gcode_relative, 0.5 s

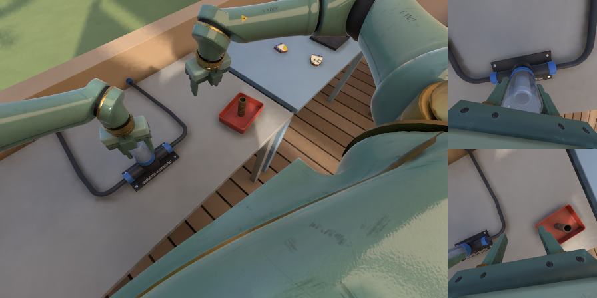R 520 -263 960, 33 -2 -95, -5 -100 0, 64. L 495 -2 864, -1 1 -100, -26 -96 0, 54. Base. Camera 114 -39 1373, 40 -29 -87, -59 -81 0

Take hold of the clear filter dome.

T2 G91 G1 X0.0 Y-0.7 Z0.1 A0.6 B0.5 C59.0 S72.5
